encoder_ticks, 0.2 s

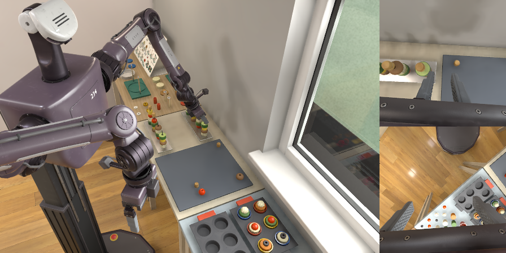R joints -25 136 44 125 -70 38 160, 389 -212 478, 0 0 -100, 0 100 0, 110. L joints -29 107 -29 105 -11 -22 -40, 379 559 174, 40 30 -87, 60 -80 0, 30. Torso joints 932. Base. Camera 636 -639 1166, -21 73 -65, 96 27 0
1767,3600,2543,3474,1256,2476,3866,110,1718,3264,1723,3246,1921,1797,1590,30,932,0,0,2048

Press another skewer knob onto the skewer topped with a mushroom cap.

1770,3599,2545,3475,1254,2478,3866,110,1725,3107,1879,3175,1778,1778,1470,30,932,0,0,2048
